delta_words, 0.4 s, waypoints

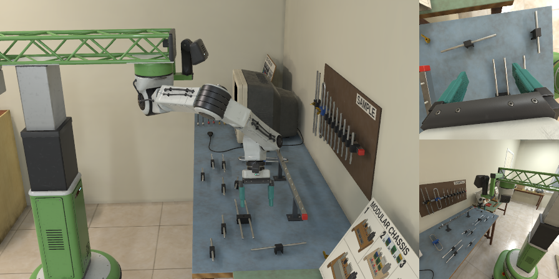R 156 832 1498, 1 93 -38, -100 -3 -9, 94. Base. Camera 978, -1 36 93, 100 2 0

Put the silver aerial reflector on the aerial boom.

R left 10 up 5 away 30 tipnear 5 cw 2 B500500500
